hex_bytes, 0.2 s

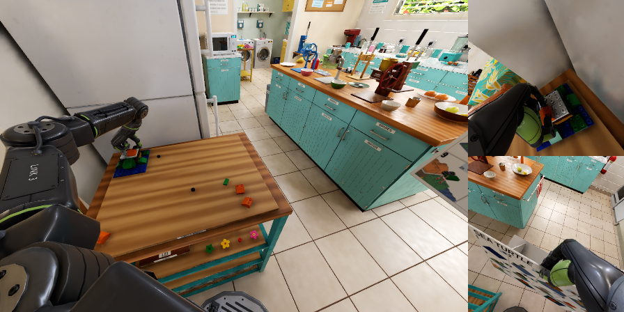R 641 72 134, -35 91 23, 93 32 18, 0, tips 15 41 125, 19 53 126, 4 54 126, -13 52 122, -27 52 109. L -463 445 545, 3 100 5, 96 -4 29, 11, tips 18 -29 105, 19 -65 106, 7 -45 63, -10 -43 56, -22 -42 51. Base. Head 24 41. Camera 1362, 0 66 75, 100 0 0

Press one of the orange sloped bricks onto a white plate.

8008008008038087FEFEC8008008008008008008008008008008008008008008007FE7FC817800800800FFF800800800800800800800800800800800800800800800800800800800800
